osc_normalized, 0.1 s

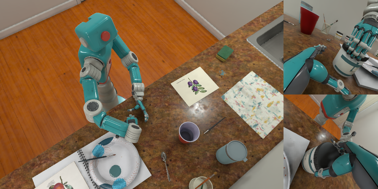R 284 -354 73, 0 0 -100, -31 95 0, 63, tips 11 -7 81, 14 71 81, 2 70 82, -9 67 80, -18 63 70. L 300 -291 36, -38 -90 -19, -92 39 0, 63, tips 10 23 71, 14 -86 72, 2 -86 72, -8 -86 70, -20 -82 56. Camera 391 -631 1028, -7 43 -90, 99 17 0

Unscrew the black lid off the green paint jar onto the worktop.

[0.001, 0.005, 0.009, 0.002, 0.002, -0.020, -0.66, 0.000, 0.000, 0.000, 0.000, 0.000, 0.000, 0.000, 0.000, 0.000, 0.000, 0.000, 0.000, 0.000, 0.000, 0.000, 0.000, 0.000, 0.000, 0.000, 0.000, 0.000, -1.00, 0.000, 0.000, 0.000, 0.000, 0.000, 0.000, 0.000, 0.000, 0.000, 0.000, 0.000, 0.000, 0.000, 0.000, 0.000]
